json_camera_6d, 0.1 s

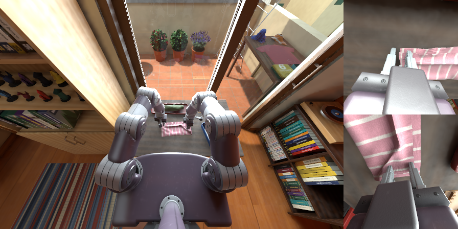R 137 94 982, 0 54 84, -7 -84 54, 40. L -86 78 990, 0 54 84, 99 12 -7, 26. Base. Head 0 57. Camera 894, 0 -54 -84
{"right": {"position": [0.137, 0.094, 0.982], "rotation": [-0.998, 0.055, -0.038, -0.067, -0.837, 0.543], "gripper": 0.040}, "left": {"position": [-0.086, 0.078, 0.990], "rotation": [0.137, -0.836, 0.532, 0.991, 0.117, -0.070], "gripper": 0.026}, "base": [0.000, 0.000, 0.000], "head": [0.000, 1.001]}

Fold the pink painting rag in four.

{"right": {"position": [0.138, 0.087, 0.970], "rotation": [-1.000, 0.017, -0.014, -0.022, -0.838, 0.545], "gripper": 0.040}, "left": {"position": [-0.089, 0.068, 0.975], "rotation": [0.155, -0.835, 0.528, 0.988, 0.133, -0.080], "gripper": 0.026}, "base": [0.000, 0.000, 0.000], "head": [-0.002, 1.001]}
